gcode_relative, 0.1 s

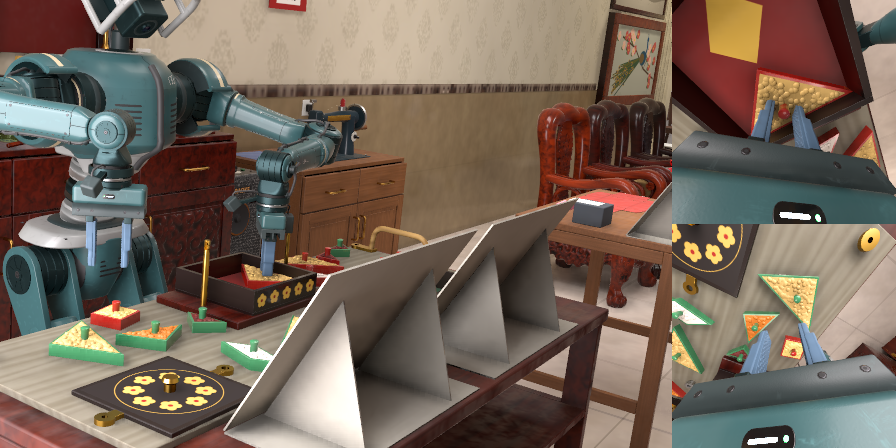R 429 -378 1005, 0 1 -100, -75 -66 -1, 40. L 420 56 911, -1 0 -100, -70 71 0, 26. Base. Camera 1483 -1350 1406, -53 82 -22, 83 56 9

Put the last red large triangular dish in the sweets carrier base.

T2 G91 G1 X0.4 Y-0.1 Z12.9
